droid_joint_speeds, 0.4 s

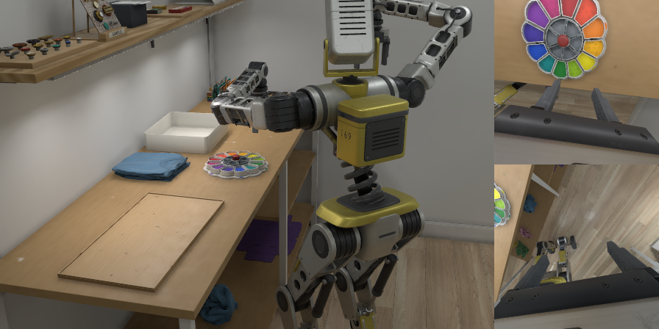R joints -7 127 31 106 -48 97 -149, 341 -317 1154, 0 0 -100, 0 -100 0, 110. L joints 78 8 -67 66 70 -104 95, 526 34 930, 0 0 -100, 67 -75 0, 60. Torso joints 374. Base. Camera -1305 1032 1588, 83 -43 -36, -47 -88 -2

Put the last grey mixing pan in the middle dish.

done
